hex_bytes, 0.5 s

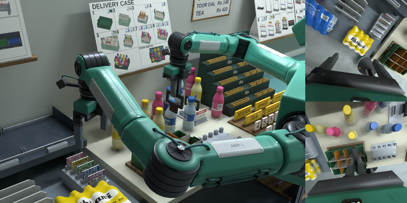R 136 650 1442, 1 100 0, 74 0 68, 11. L -129 592 991, 1 100 0, 46 0 89, 110. Base. Camera 901, 3 43 90, 100 -7 0

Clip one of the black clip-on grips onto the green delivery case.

59428B918800800800FFF8007FB802800800800000800800800
